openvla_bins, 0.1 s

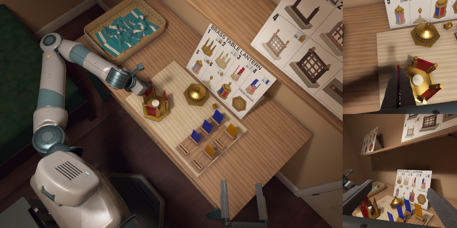R 239 244 945, 0 -90 43, 93 16 33, 128. L -111 -135 1309, 37 1 93, 67 69 -27, 3. Base. Camera 2166, 0 -37 -93

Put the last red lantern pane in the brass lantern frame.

128 128 128 128 128 128 255 128 132 139 128 128 128 0 128 128 128
